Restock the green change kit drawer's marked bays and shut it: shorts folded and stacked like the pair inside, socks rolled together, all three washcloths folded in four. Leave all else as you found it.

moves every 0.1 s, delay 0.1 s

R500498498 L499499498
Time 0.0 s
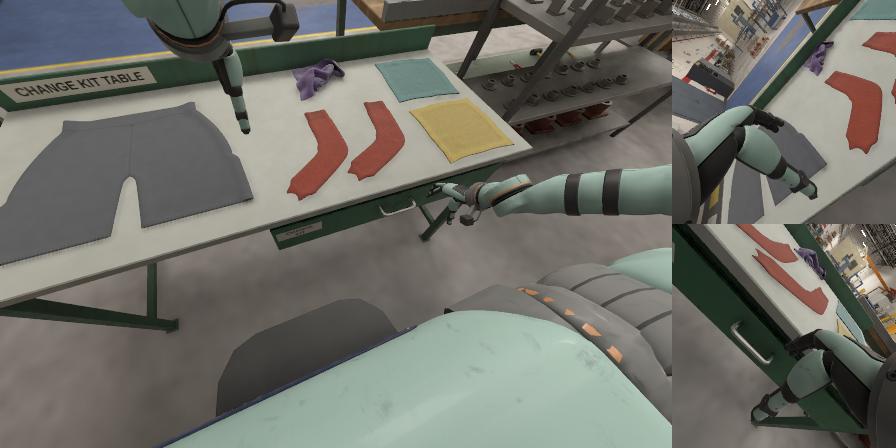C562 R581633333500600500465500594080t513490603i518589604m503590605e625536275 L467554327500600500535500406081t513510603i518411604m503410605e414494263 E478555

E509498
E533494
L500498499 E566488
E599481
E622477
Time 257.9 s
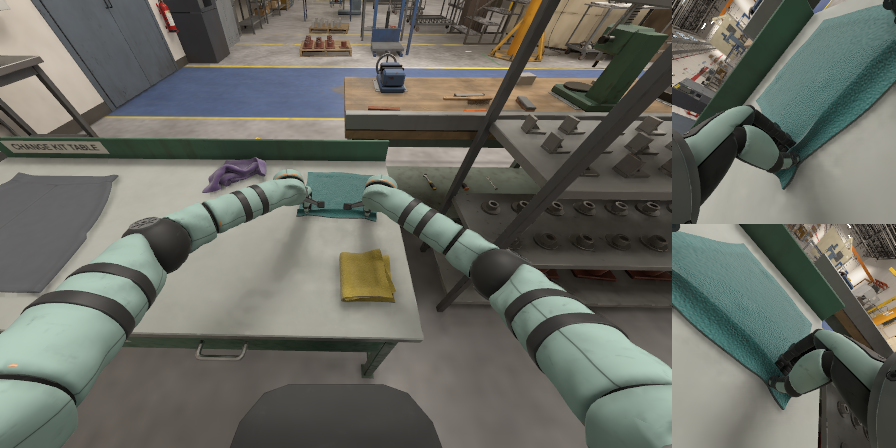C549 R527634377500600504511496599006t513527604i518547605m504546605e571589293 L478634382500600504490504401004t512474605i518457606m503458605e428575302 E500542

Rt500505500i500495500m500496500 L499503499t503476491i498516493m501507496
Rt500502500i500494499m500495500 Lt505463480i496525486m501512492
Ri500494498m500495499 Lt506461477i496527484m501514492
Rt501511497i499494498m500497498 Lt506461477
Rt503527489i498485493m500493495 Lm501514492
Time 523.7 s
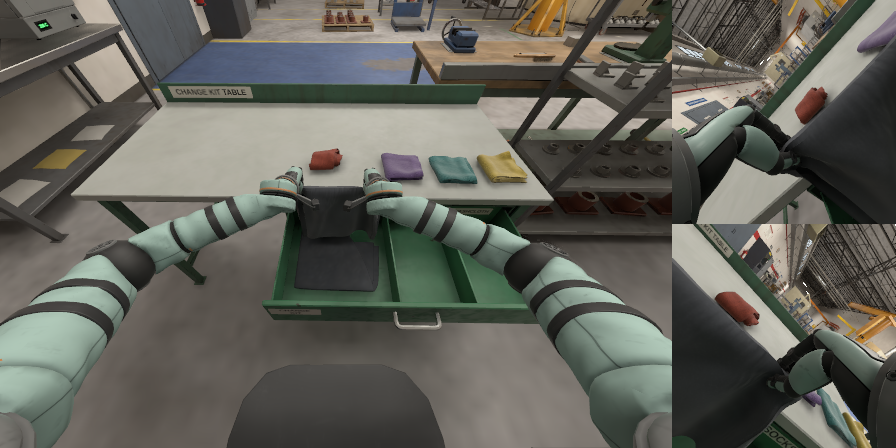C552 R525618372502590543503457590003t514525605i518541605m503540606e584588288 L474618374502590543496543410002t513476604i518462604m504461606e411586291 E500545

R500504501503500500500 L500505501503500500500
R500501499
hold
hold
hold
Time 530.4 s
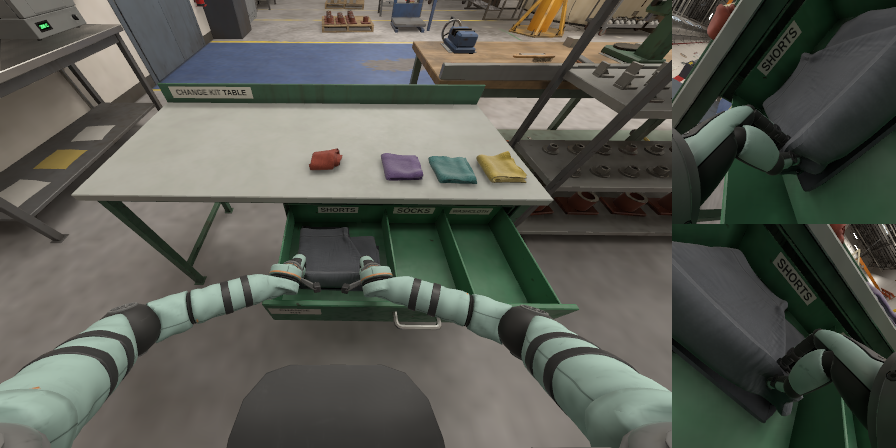C552 R523674329500600503504497600003t513524605i518540605m503540606e585609269 L473674332500600503496503400002t513476604i518462604m504461605e409606273 E500545

R500501499499500500500
L500499499
hold
hold
R500498499t504538482i496478487m501489493 Lt504463482i497519488m501510493
Rt501517494i499499498m500508499 Lt502483495i500498499m499491500
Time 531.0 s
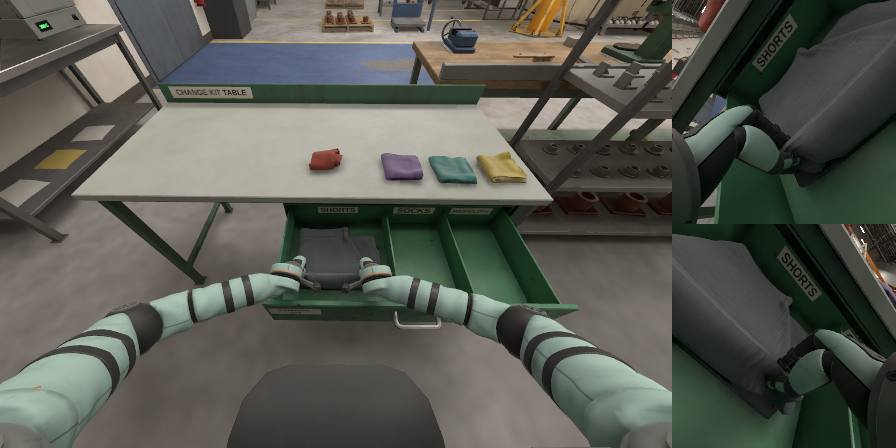C552 R523675329500600500504500600003t513524605i518540605m503540606e584609269 L473675331500600500496500400002t513476604i518462604m504461605e410606273 E500545

R500498499t499489500i501527502m500526501 L500498499t500511501i501472503m499473502
R501497499t499478500i500532501m500532500 L500497499t500521500i501463501m500466500
Rt499473500i499529499m500528499 Lt500527500i499466499m501470499
R500498499t500483500i499517498 Lt500517499i499482498m501484498
R499497499t500494499i499506498m500506498 L500497499t500506499i499495499m500495499
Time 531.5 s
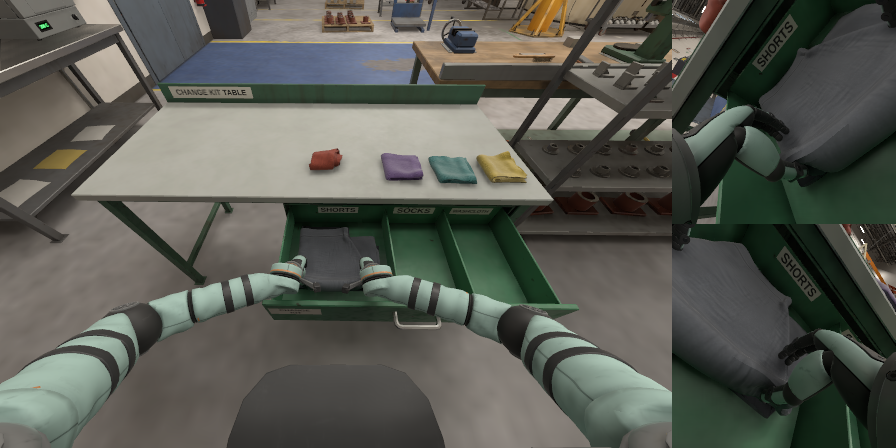C552 R524674329500600500504500600055t513505605i518573606m503573606e585609269 L473674331500600500496500400057t513495605i518425606m503426606e409606273 E500545

Ri500501500 Li500501500
R500497499t500501500 L500497500
L500497500t500499500
Rm500500501 L500497499
R500497500
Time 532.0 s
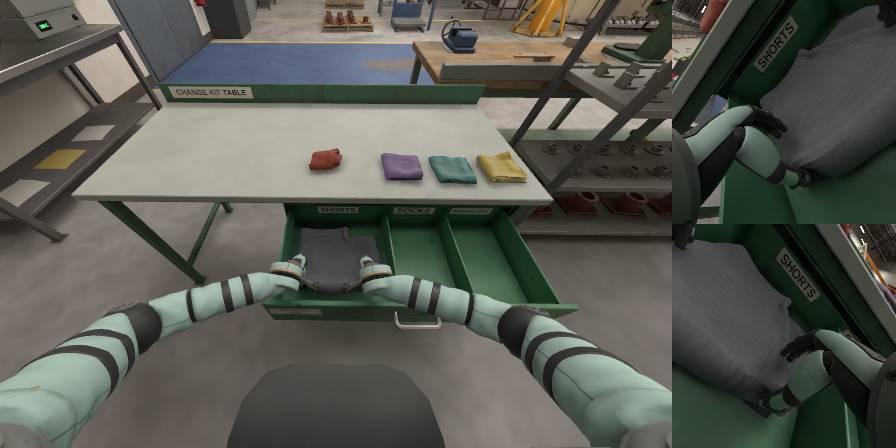C552 R523674329500600500504500600060t512503605i518576606m503576605e585609269 L473674331500600500496500400060t513497604i518424605m503424605e409606273 E500545

L500498499
R500497499 L500497500
hold
R500497499 L500497499
R500495499 L500495499
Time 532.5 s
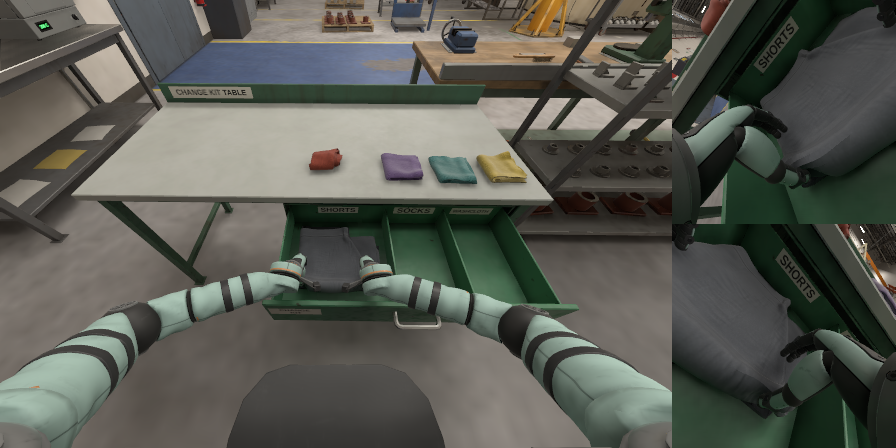C552 R523673329500600500504500600060t512503605i518575606m503576606e585609269 L473673331500600500496500400060t513497604i518424605m503424605e409606273 E500545

R501492498 L500491498
R501486498 L500485497
R500480497 L500480497
R500476497 L500476497
R500473498e506493505 L500473498e493491505
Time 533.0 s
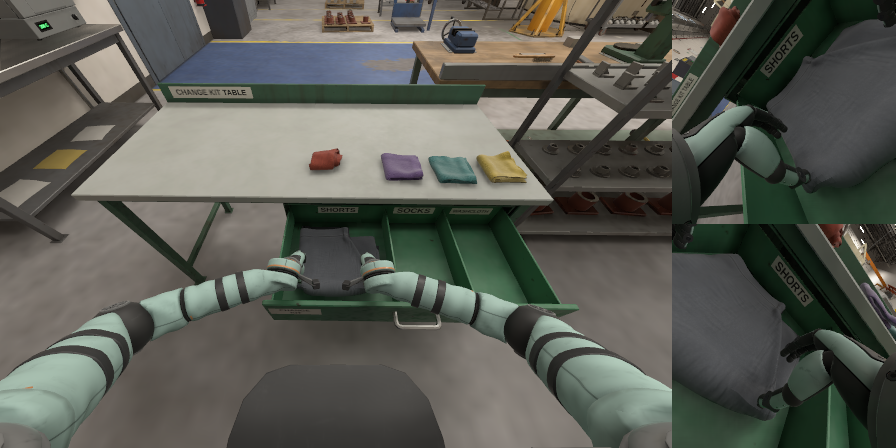C552 R523666328500600500504500600060t513503605i518575606m503576606e587608269 L473666330500600500496500400060t513497604i518424605m503424605e407605273 E500545

R500471499 L500472499e494490507
R500471499 L501472499
R500472499 L500472499
R500472500 L500472499
R500474500 L500474499
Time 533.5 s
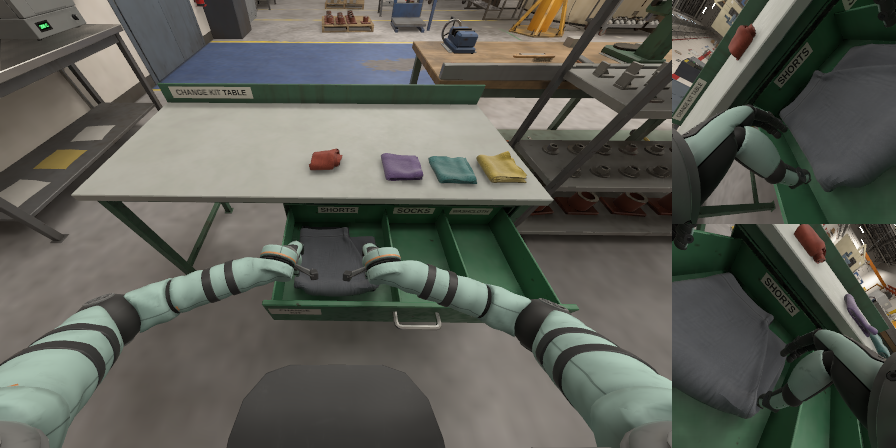C552 R524651328500600500504500600060t513503605i518575606m503576606e590605270 L472651330500600500496500400060t513497604i518424605m503424605e404601275 E500545

R500478499 L500478500
R500484499 L501484500
R500490499e501496505 L501490499
hold
hold
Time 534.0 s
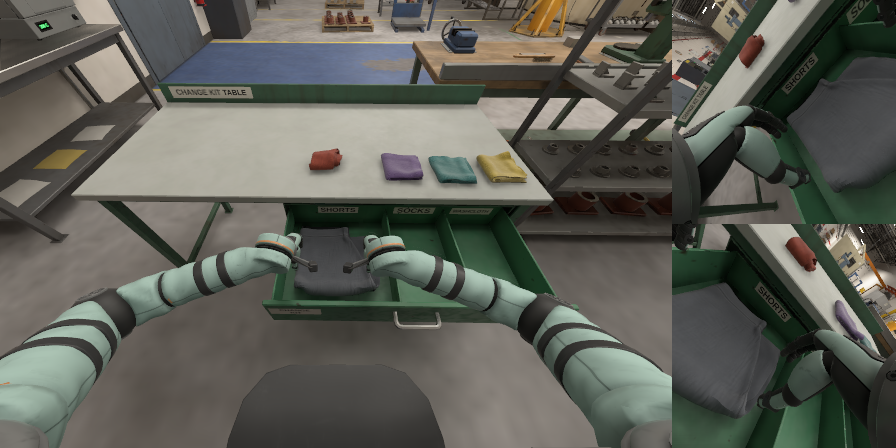C552 R524643328500600500504500600060t513503605i518575606m503576606e590603272 L473642330500600500496500400060t513497604i518424605m503424605e403599277 E500545

L500498499
hold
R500497500 L500498499t500501500i500499500m500499500
R501494500 L499494499e498495503
R503489499i500501500 L499488500t500502500i500498500
R506479500501499500500 L498479501501500500500t500503500i500497500m500498500
R510471502t500499500m500501500 L497470501501499500500t500502500i500499500
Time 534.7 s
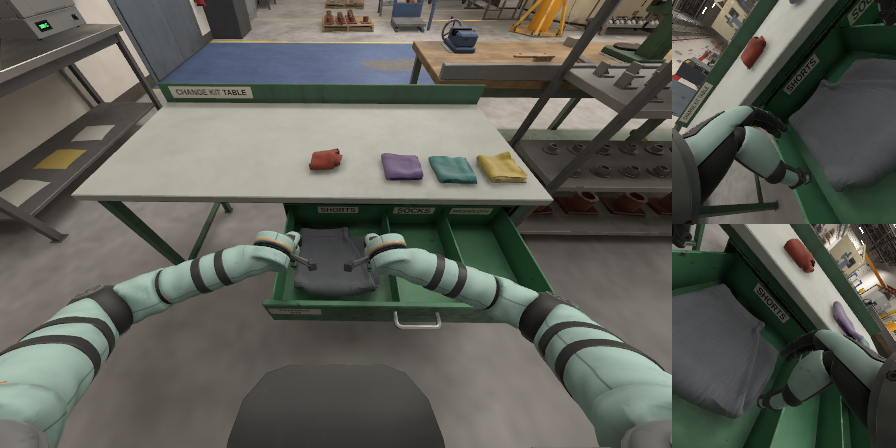C552 R524640328500600500504500600060t513503605i518576606m503576606e591603273 L472640330500600500496500400062t513498604i518423605m503423605e402597278 E500545

R513464504501499500500 L496463503501499500500t500505500i500496500m500495500
R514460505502499500500t500498500i500501500 L496460505502499500500t500502500i500499500m500498500
R515460506m500501500e512481509 L497460507t500506500i500494500m500494500e498482514
R515460508501500500500i500502500m500502500e512478510 L497460509501499500500t500501500i500498500m500498500
R516461509502500500500t500499500e511478509 L498461511501499500500t500506499i500494499m500493500
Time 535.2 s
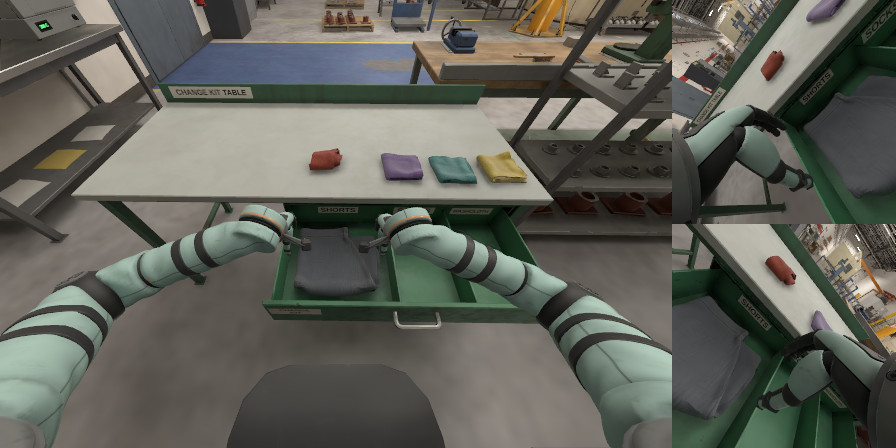C552 R531621330500600503502497600063t512501605i518577606m503577606e597595276 L470621333500600503497503400071t513503604i518419605m503419605e400590282 E500545

R516463509502499500500 L499463511502500500500t500502500i500498500m500498500
R516464510 L499464511502500500500t500506499i500494499m500494500
R517464511501500500500 L499465513502499501500
R518465512 L500467516502499500500
R519466515501500500500 L501467518502500500500
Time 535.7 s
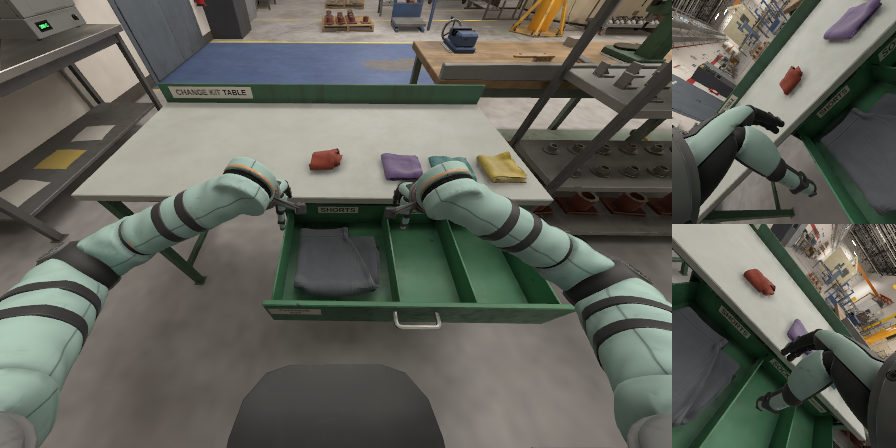C552 R540601336500600505501495600065t512500605i518578606m503579606e604583279 L470601340500600506498506400081t513509603i518411604m503412605e401579290 E500545

R519467517 L500468520502500500500
R519467519 L500469523503500500500
R519468520501500499500 L500470526503500500500
R519469522e499487506 L500471528503500500500
R520469524502500500500 L501471530
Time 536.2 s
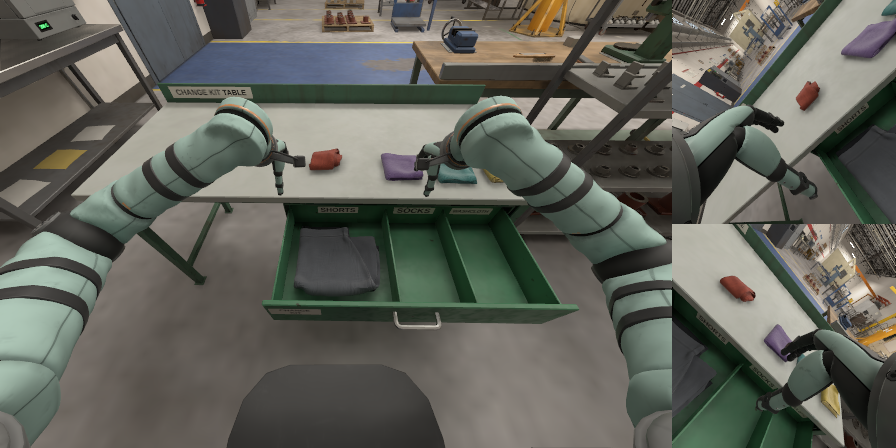C552 R551583346500600506501494600065t512500605i518578606m503579606e607571282 L470584353500600509499509400081t513510603i518411604m503411605e406569296 E500545

R520471524 L501473532502500500500
R519475523 L501477530503500500500
R516478520 L502480526503500500500
R511484514 L501486518
R506490507 L500492510
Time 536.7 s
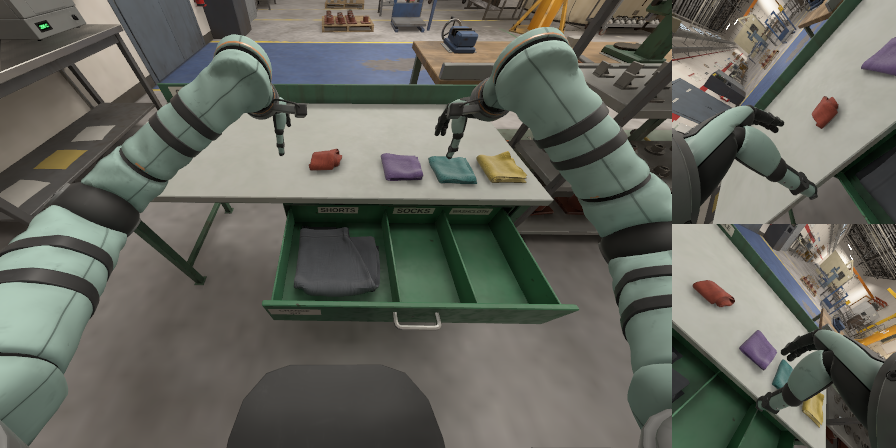C552 R562569359500600507501493600065t512500605i518578606m503579606e606564285 L471571370500599513498513401081t513510603i518411604m503411605e415561302 E500545

R502494502 L499495504
hold
R499498499501500500500 L499498499501500500500
hold
L500499498
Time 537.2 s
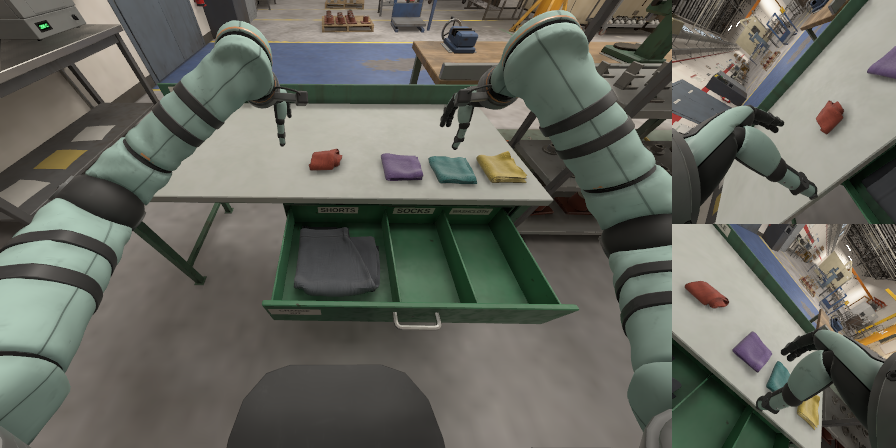C552 R564567362500600508501492600065t512500605i518578606m503579606e605563286 L471569373500599514498514401081t513511603i518411604m503411605e416560303 E500545

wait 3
R499499498 L499499498
hold
hold
L499498499
hold
R499500499 L499501499
R499506499e502503502 L500506499e502510503
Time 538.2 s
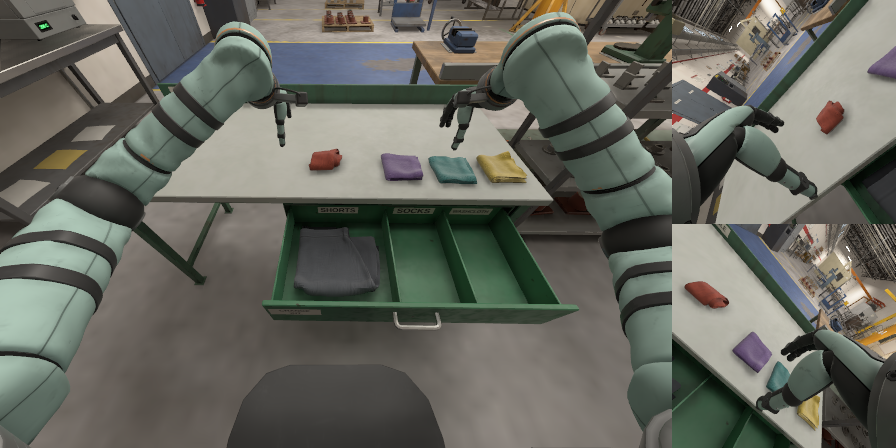C552 R564567362500600509501491600065t512500605i518578606m503579606e605563286 L471569373500599514498514401081t513511603i518411604m503411605e416560303 E500545

R499513500e506506502 L500513499e501518505
R500519501e507511503 L500520500499500500500e500524507
R500522501e507514503 L500523501e499526507
R500526499499500500500e507517503 L499526500e497528506
R500521498e506516504 L499522499e497525506
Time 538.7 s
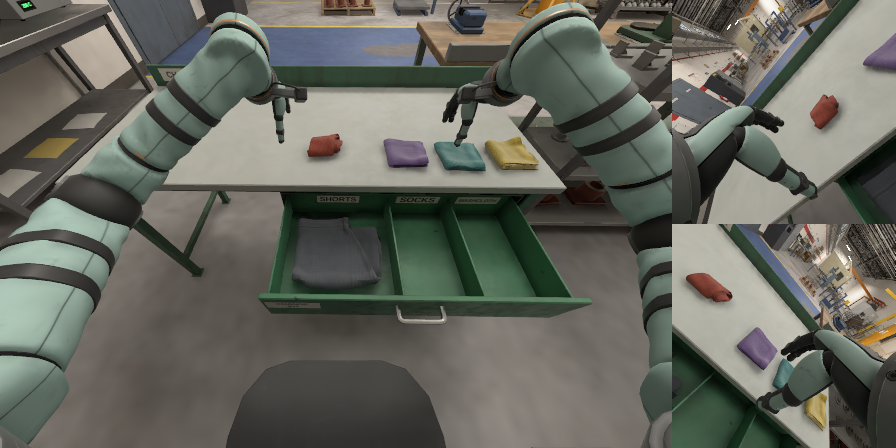C555 R564568357500600508501492600065t512500605i518578606m503579606e609557281 L471571369500599513498513401081t513511603i518411604m503411605e416560300 E500545

R499518498e505515504 L499518498e497522507
R499517499e505516505 L499517498e498522508
R500518499e504517505 L499518499e498523508
R500518499e505516505 L500519499e498521508
R499517499e504515505 L500517499e497520508
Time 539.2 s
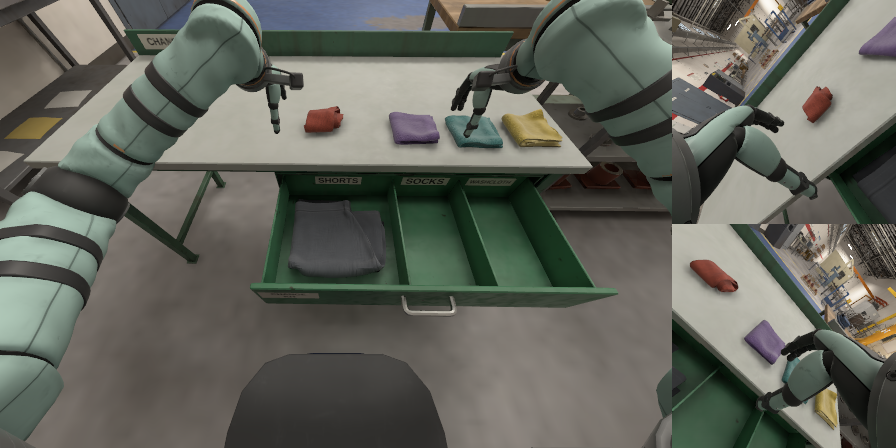C558 R563566350500600508501492600065t512500605i518578606m503579606e612552275 L471568361500599513499513401081t513511603i518411604m503411605e413559296 E500545

R499517498e504516505 L499516498e497520509
R500516498e504516505 L499517498e496519509
R500516498e504515505 L500516498e496518509
R499515498e504514505 L500514498e496516509
R499513498e504513505 L500513498e495514509
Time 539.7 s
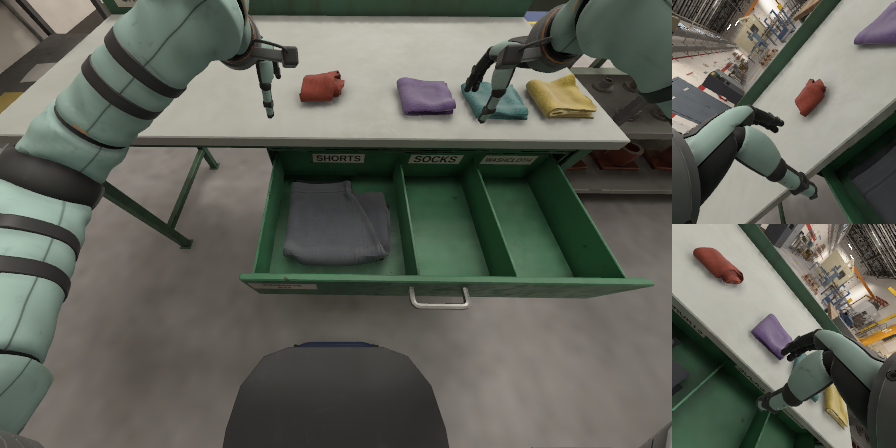C562 R563561341500600508501492600065t512500605i518578606m503579606e616545268 L471564352500599513499513401081t513511603i518411604m503411605e410554292 E500545

R500509498501500500500e504511505 L499509497e494510509
R500502497e503506504 L499503497501500500500e495503507
R499497497e501500502 L499497497e497497503
R499496497 Le500496500
hold
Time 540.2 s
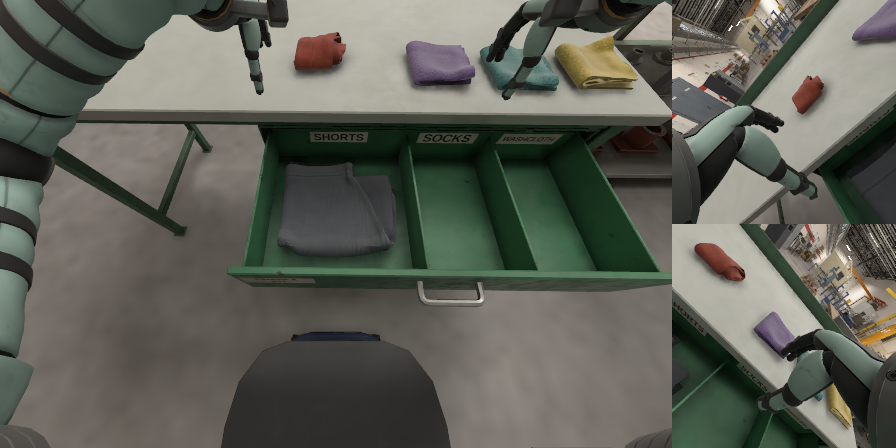C566 R563553334500600509501491600065t512500605i518578606m503579606e618537263 L471555345500599514499514401081t513511603i518411604m503411605e407545289 E500545

hold
hold
B500498500
B501489500
B502476499
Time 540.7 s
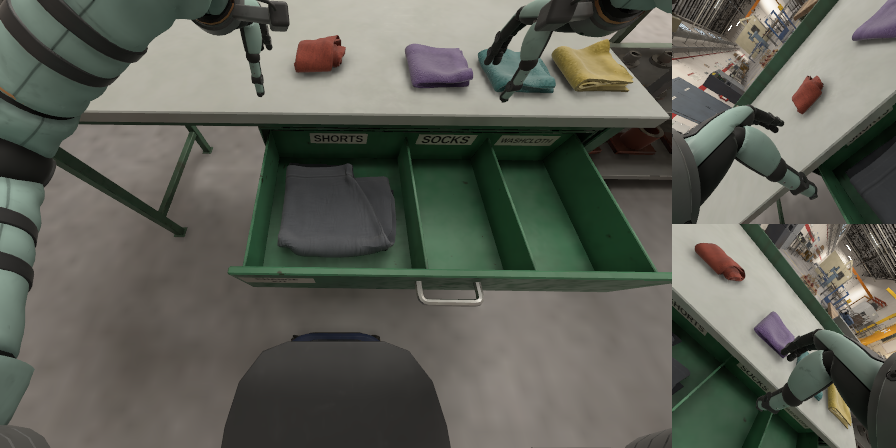C565 R563554335500600508501492600065t512500605i518578606m503579606e618537263 L471556346500599514499514401081t513511603i518411604m503411605e407546289 E500545

B503462498
B503452498
B504445498
B504442498
L499499499 B504443498
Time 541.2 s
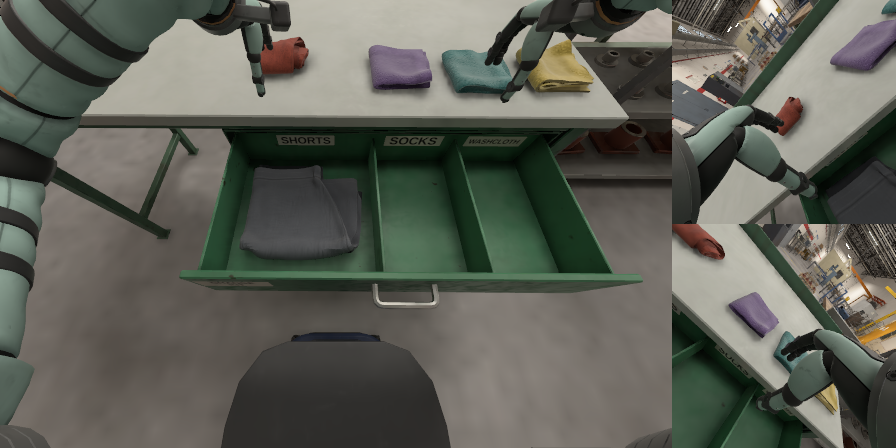C565 R563554335500600508501492600065t512500605i518578606m503579606e618537263 L471556346500599514499514401081t513511603i518411604m503411605e407546289 E500545

B504448498
B503457498
B502468498
B501481499
hold
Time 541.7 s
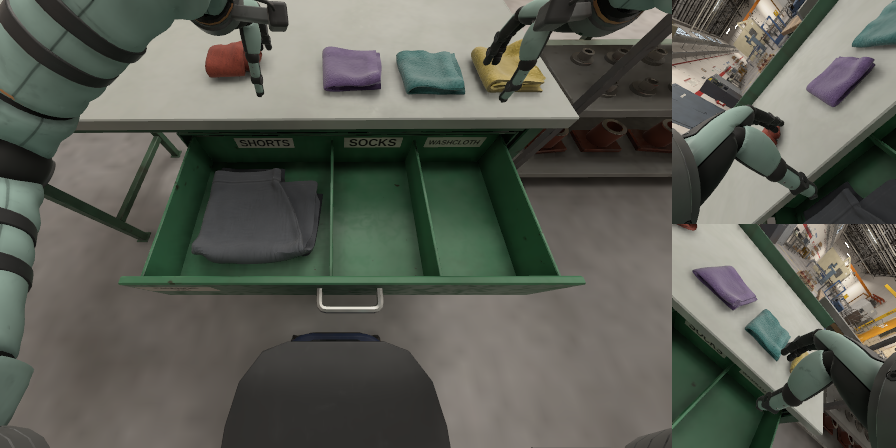C565 R562554335500600508501492600065t512500605i518578606m503579606e615537264 L470556346499599514499514401081t513511603i518411604m503411605e404546289 E500545

hold
hold
hold
hold
hold
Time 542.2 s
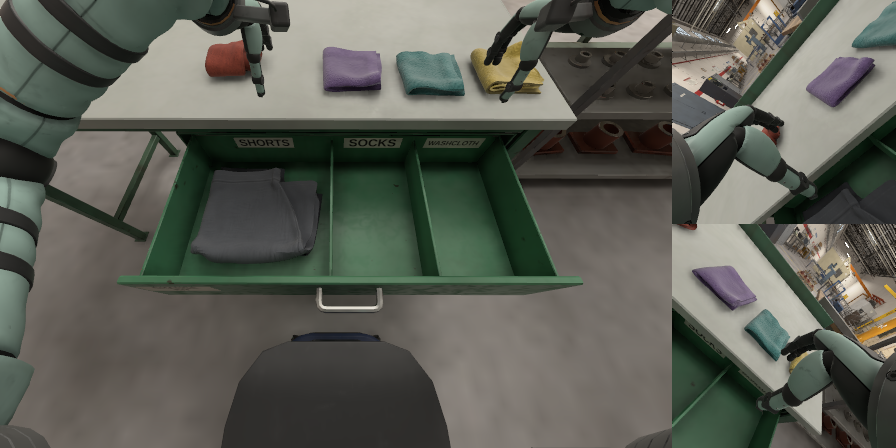C565 R563554335500600508501492600065t512500605i518578606m503579606e618537263 L471556346500599514499514401081t513511603i518411604m503411605e407546289 E500545

hold
hold
hold
Lt500504499i500495498m501497499
Lt499512494i500487493m501490495
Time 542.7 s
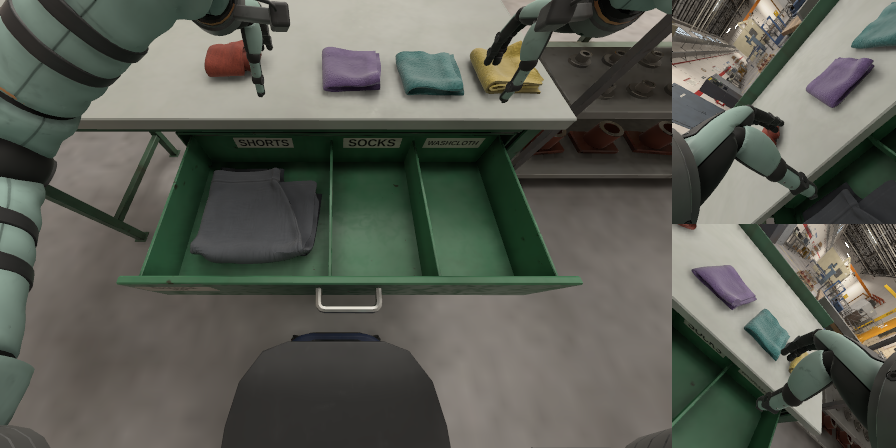C565 R563554335500600508501492600065t512500605i518578606m503579606e618537263 L471556346500599514499514401081t513511603i518411604m503411605e407546289 E500545

Lt500517489i500485490m500487492
Lt498515489i500485489m500483488
Lt501510491i500488490
Li500493493m500492493
Li500497497
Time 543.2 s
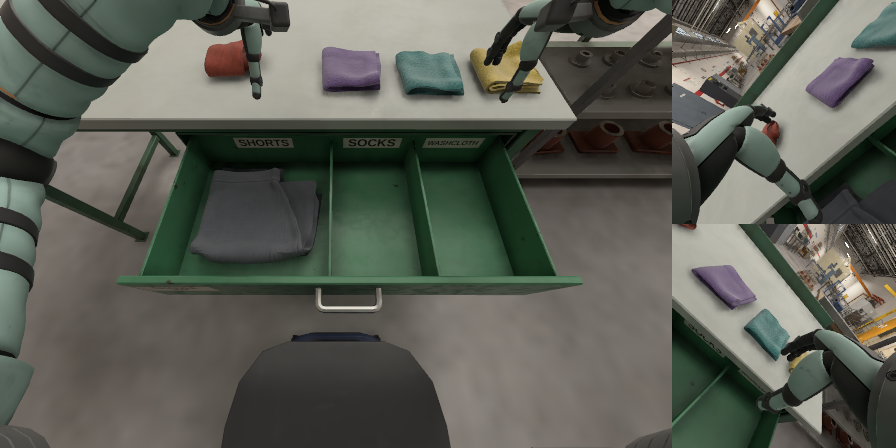C565 R563554335500600508501492600065t512500605i518578606m503579606e618537263 L471556346500599514499514401081t512530591i518391591m503392593e407546289 E500545

hold
L499498500
L496498502
L491499506
L486499512
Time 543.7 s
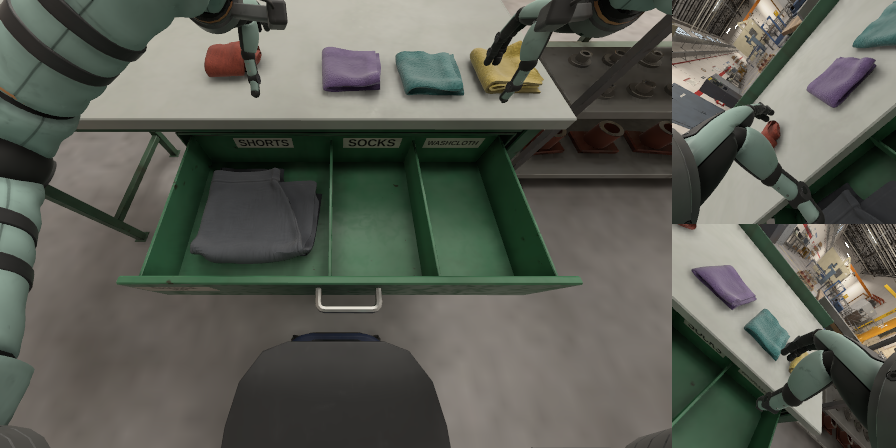C565 R563554335500600508501492600065t512500605i518578606m503579606e618537263 L470556347500599514499514401081t513531589i518390590m503390591e407546289 E500545

L481499518
L478499522
L477498523
L478498523
L479499523501499500500
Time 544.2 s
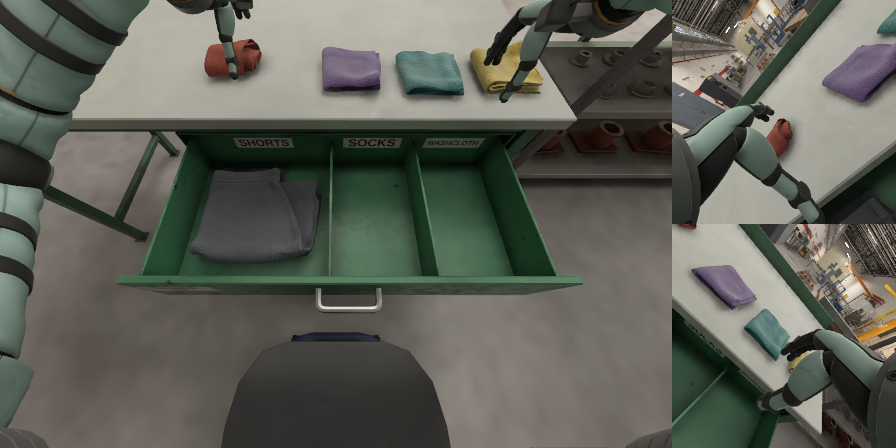C565 R563554335500600508501492600065t512500605i518578606m503579606e618537263 L459556359500599514499514401081t513531589i518390590m503390591e405547288 E500545

L480499523
L481498523
L482498523
L484498523
L485498522
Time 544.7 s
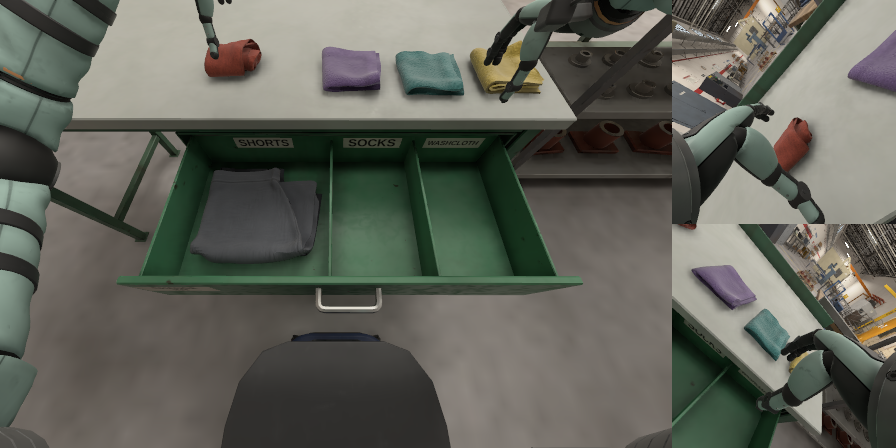C565 R563554335500600508501492600065t512500605i518578606m503579606e618537263 L449557373500599513499513401081t513531589i518390590m503390591e407547289 E500545

L486499522
L487500522501499500500
L488502522
L489509522
L490515520
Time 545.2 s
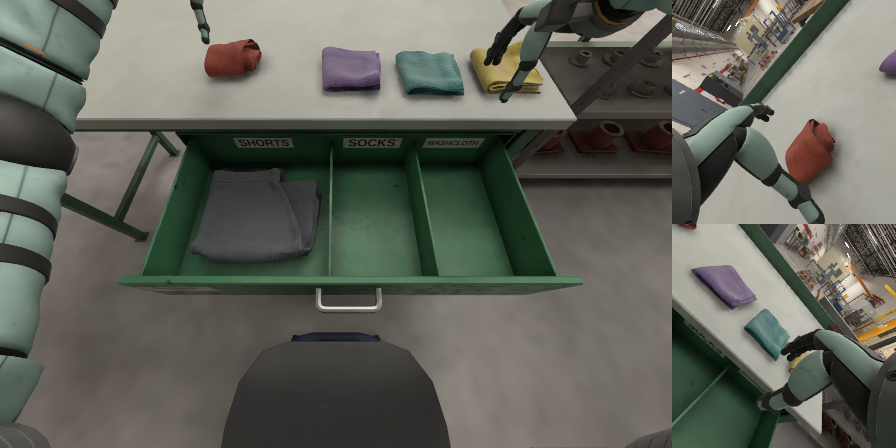C565 R563554335500600508501492600065t512500605i518578606m503579606e618537263 L441558386500599514500514401081t513531589i518390590m503390591e414544292 E500545

L493517518
L495514514
L497510508
L498505503
hold
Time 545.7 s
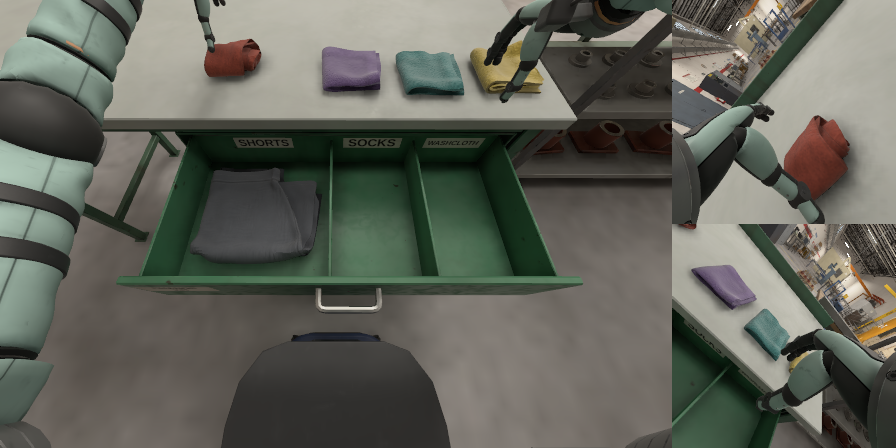C565 R563554335500600508501492600065t512500605i518578606m503579606e618537263 L438566395500599514500514401081t513531589i518390590m503390591e422543295 E500545

hold
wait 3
L501498497
hold
hold
L499501497
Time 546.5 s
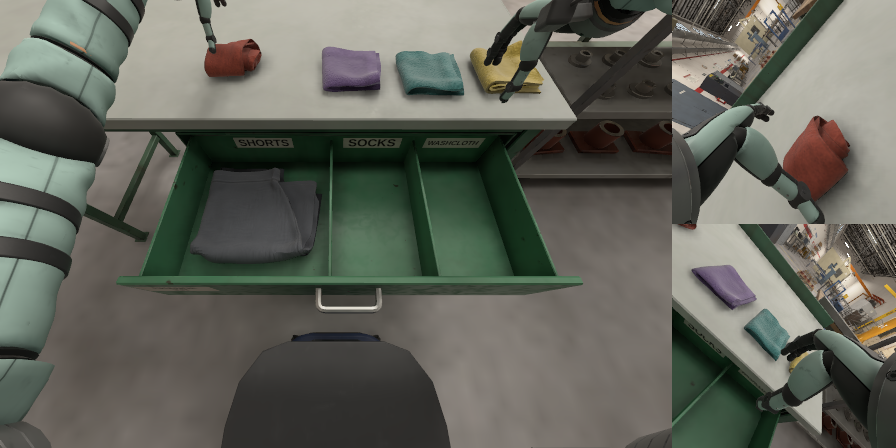C565 R563554335500600508501492600065t512500605i518578606m503579606e618537263 L438567395500599514500514401081t513531589i518390590m503390591e423543295 E500545

L500504497
L500509497499500500500
L500514497
L500519497499500500500
L500521497498500500500
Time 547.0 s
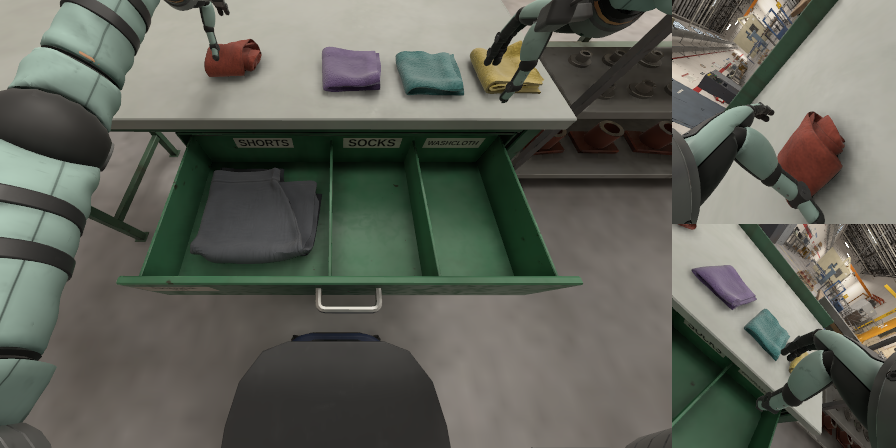C565 R563554335500600508501492600065t512500605i518578606m503579606e618537263 L438571395500599513500513401081t513531589i518390590m503390591e422546295 E500545

L501519496
L501516496
L500511497500500499500
L500506497
L500502497499500500500
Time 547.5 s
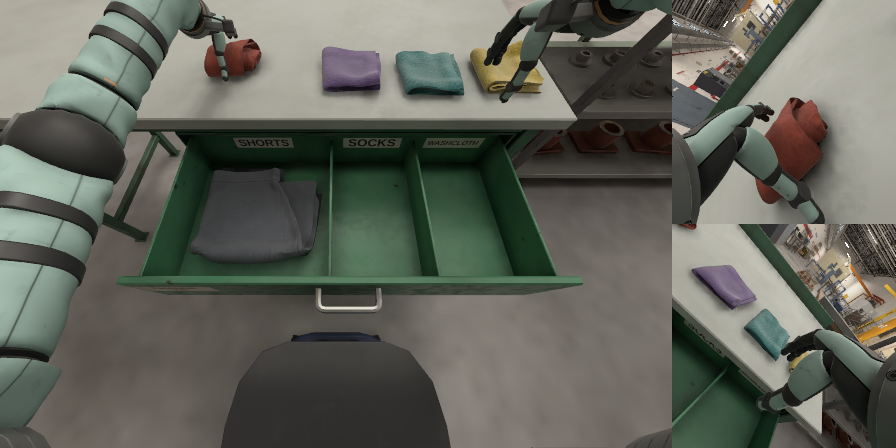C565 R563554335500600508501492600065t512500605i518578606m503579606e618537263 L439582395500599511500511401081t513531589i518390590m503390591e422551294 E500545

hold
hold
Lt500498502i500504503m500502503
Lt500492507i500509507m500508507
Lt500489509i500513509m500512509
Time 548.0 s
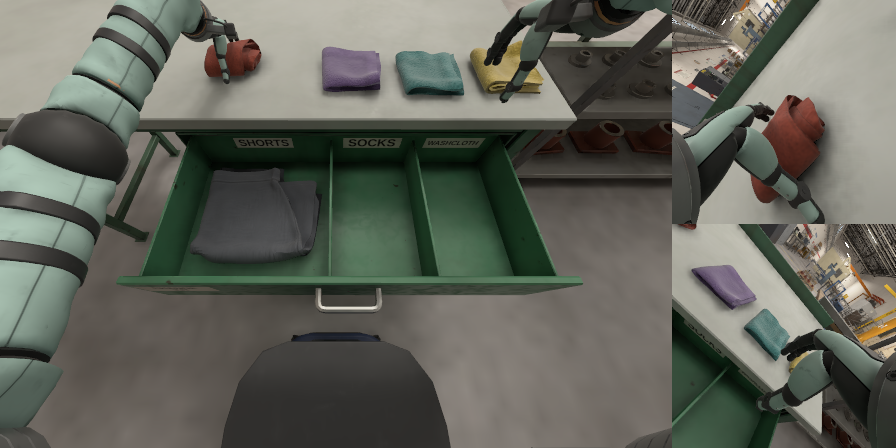C565 R563554335500600508501492600065t512500605i518578606m503579606e618537263 L439583394500599510500510401081t513531590i518390590m503390591e423551295 E500545

Lt500490508i500512509m500513509
Lt500493504i500512508m500512508
Lt500496502i500512507m500512506
Lt500495502i500515504m500513503
Lt500494503i500514502m500512501
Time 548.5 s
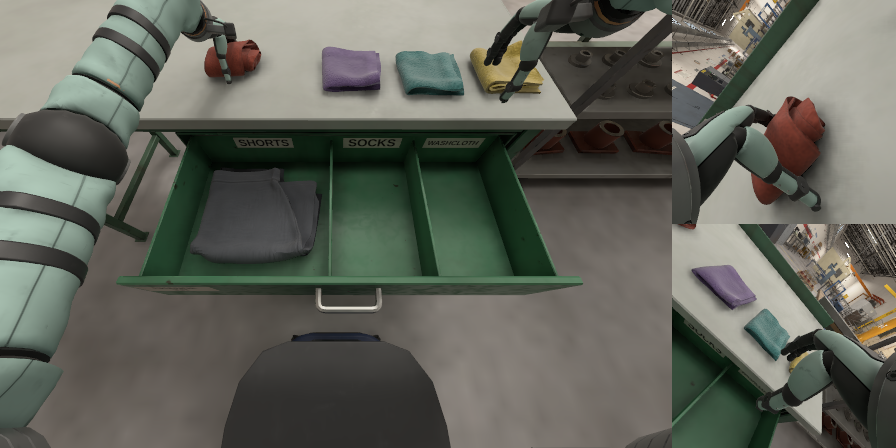C565 R563554335500600508501492600065t512500605i518578606m503579606e618537263 L439583394500599510500510401081t513519599i518408603m504407604e423551295 E500545

Lt500492504i500509501m500511501
Lt500493503i500509500m500513500
Lt500489502i500512500m500512500
Lt500489501i500512500m500512500
Lt500490501i500512500m500512500
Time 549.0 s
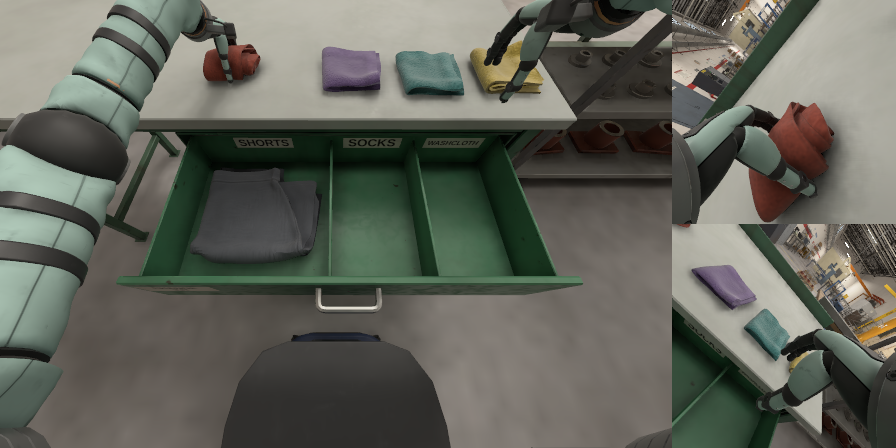C565 R563554335500600508501492600065t512500605i518578606m503579606e618537263 L439583394500599510500510401069t513508604i518426605m504427605e423551295 E500545

Lt500488500i500505500m500505500
Lt500487500i500505500m500505500
Lt500488500i500504500m500504500
Lt500488500
Lt500492500i500506499m500503499
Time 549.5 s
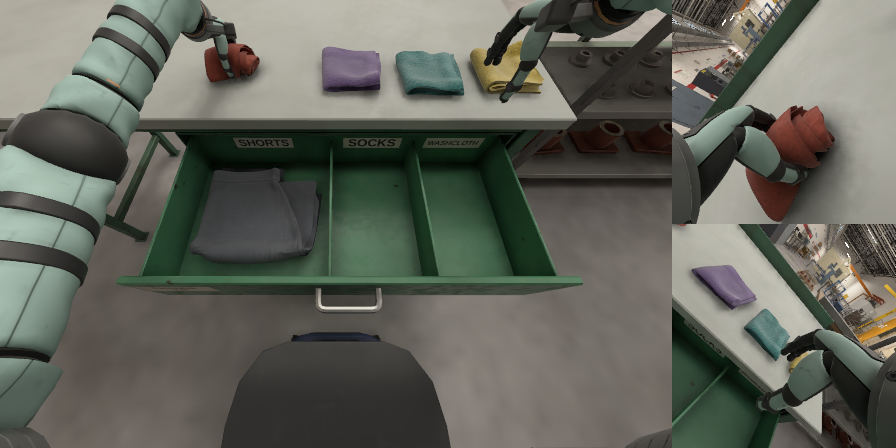C565 R563554335500600508501492600065t512500605i518578606m503579606e618537263 L439583394500599510500510401042t513491604i518437605m504437605e423551295 E500545

Lt501478495i499516496m500509497
Lt503465488i499525491m500514495
Lt503468488i499523492m500514496
Lt502481493i500515495m500509498
Lt501489497i500511498m500506500
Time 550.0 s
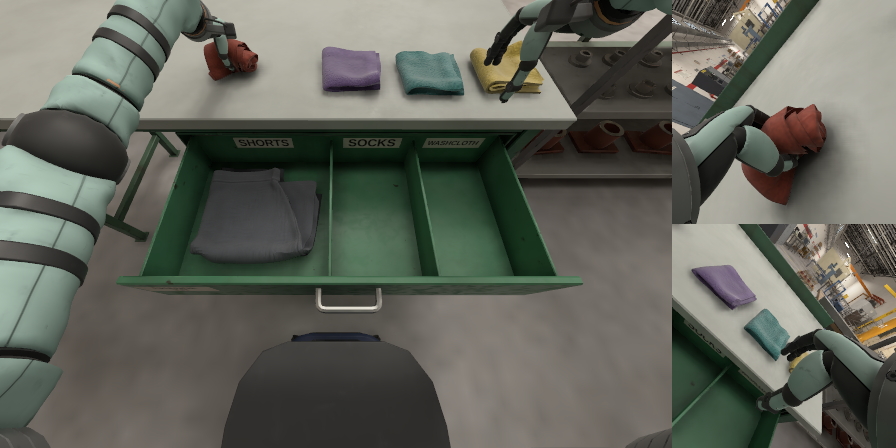C565 R563554335500600508501492600065t512500605i518578606m503579606e618537263 L439583394500599510500510401012t513473602i517448603m503447603e423551295 E500545

Lt501494499i500508499m500504500
Lt500496499i500507499m500505500
Lt500497500i500506499
Lt500498500i500505499m500504500
Lt500498500
Li500503500
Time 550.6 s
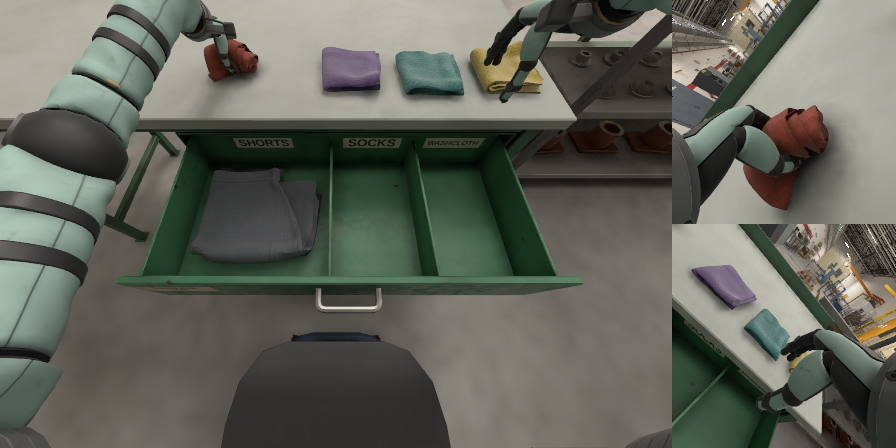C565 R563554335500600508501492600065t512500605i518578606m503579606e618537263 L439582395500599510500510401016t513479604i517450605m503450605e423551295 E500545

Lt500498500
L500496497
L500493497
L500487497
L501481495
L502477493
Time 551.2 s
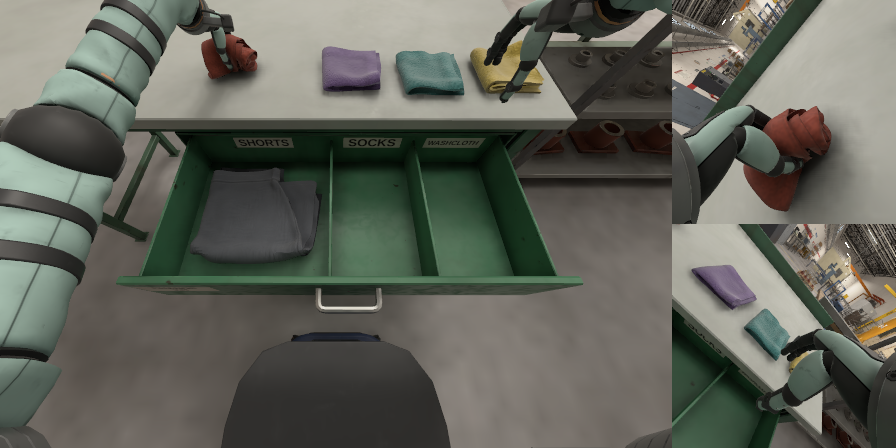C565 R563554335500600508501492600065t512500605i518578606m503579606e618537263 L439579394500599510500510401018t513480605i518450606m503450605e423549295 E500545

L503475492
L504478490
L506483488500501500500
L510487485t500497500
L514488482500501500500e491501497
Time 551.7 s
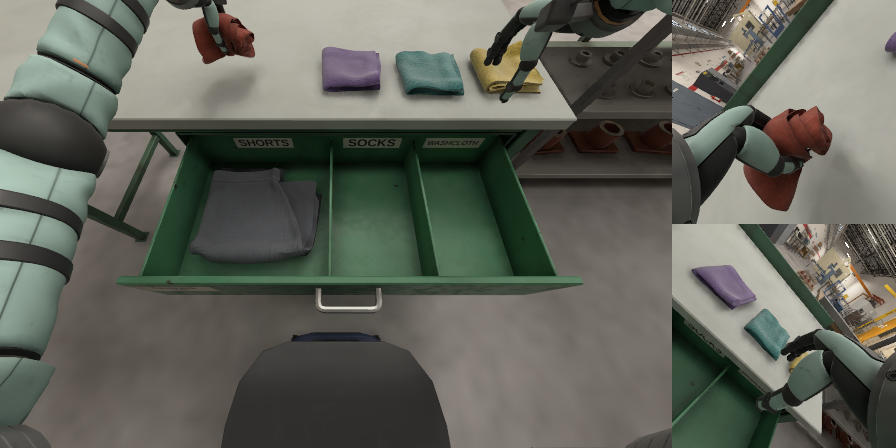C565 R563554335500600508501492600065t512500605i518578606m503579606e618537263 L442568390500599510499510401018t513480605i518450606m503450605e420547294 E500545

L518489478499502500500
L520491476
L522492475499501499500
L524493475499501499500
L525495475499502500500
